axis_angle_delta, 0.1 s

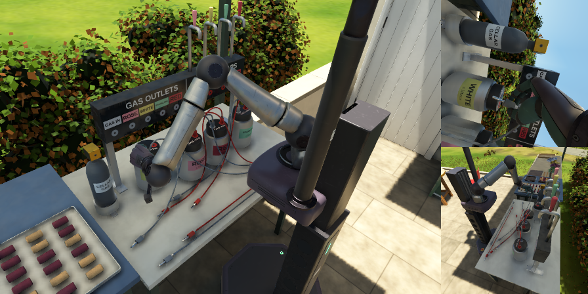R 481 333 259, 49 -73 -47, 85 51 9, 10, tips 15 34 124, 24 59 126, 7 58 125, -10 42 56, -22 42 51. Base. Camera -287 766 993, 53 -57 -62, -70 -71 5

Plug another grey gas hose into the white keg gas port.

position: 4.1 -1.6 2.4; rotation: -0.72 -0.53 0.44 12.4; gripper: 0.0; thumb: 0.3 2.7 -1.1; index: -0.3 -1.5 -0.6; middle: -0.1 -1.2 -0.6; ring: 0.0 0.0 0.0; little: 0.0 0.0 0.0
base: 0.0 0.0 0.0
